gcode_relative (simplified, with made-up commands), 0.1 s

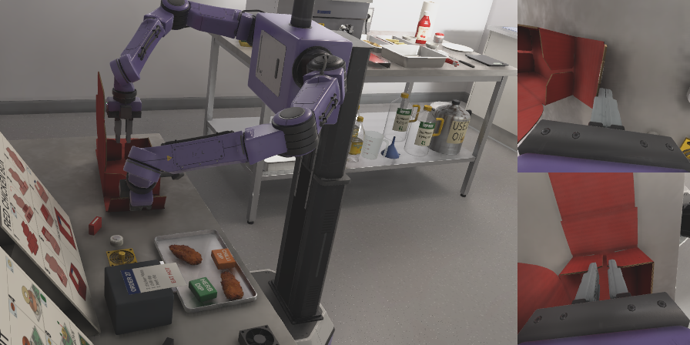R 537 -75 918, 1 1 -100, -100 1 -1, 19. L 551 271 887, -2 -56 -83, 2 83 -56, 0. Base. Camera 755 1462 1603, -36 -82 -44, -93 34 13

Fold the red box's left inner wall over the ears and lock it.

T1 G91 G1 X-0.1 Y-0.5 Z-2.0 A0.0 B0.0 C0.0 S21.9
T2 G91 G1 X-0.1 Y-1.8 Z-0.9 A-3.7 B0.2 C0.0 S5.0
